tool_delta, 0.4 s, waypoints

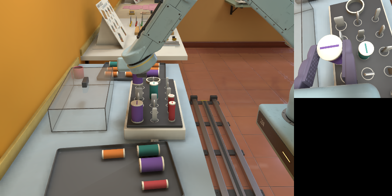R -17 335 951, 3 48 88, 100 -2 -2, 36. Base. Camera 514, 0 43 90, 100 0 0

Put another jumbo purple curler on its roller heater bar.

R492503513501500500490 B500500500
